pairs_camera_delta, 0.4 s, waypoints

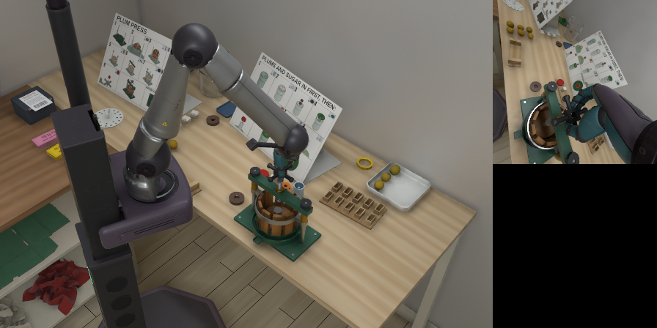R 99 21 1646, 0 76 65, -2 -65 76, 33, tips 15 22 124, 24 70 125, 7 70 125, -10 43 56, -22 42 51. Base. Camera 1391, 1 -73 -68

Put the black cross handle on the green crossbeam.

position x=+0 y=+13 z=+11 grip=-15 thumb thumb_x=+1 thumb_y=+17 thumb_z=-3 index index_x=+0 index_y=-7 index_z=-2 middle middle_x=+0 middle_y=-8 middle_z=-3 ring ring_x=+0 ring_y=-1 ring_z=+0 little little_x=+1 little_y=+0 little_z=+0 | base forward=+0 left=+0 turn_left=+0.0
